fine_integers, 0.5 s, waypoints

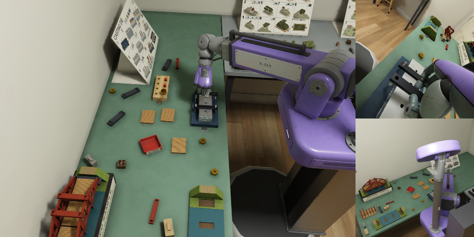R 418 -213 78, 0 -6 -100, 3 100 -6, 0, tips 18 34 104, 19 61 104, 7 33 74, -8 29 67, -17 31 59. Base. Camera 495 736 975, 3 -66 -75, -100 -7 2
41787,-21265,7790,405,31393,-891,0,1810,3413,10398,1876,6082,10417,666,3266,7396,-776,2903,6702,-1667,3101,5911,0,0,0

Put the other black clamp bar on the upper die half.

41827,-21240,7262,403,31425,-928,3,1844,3576,10243,1948,5638,10201,661,3264,7381,-796,2908,6534,-1592,3025,5995,47,44,-5
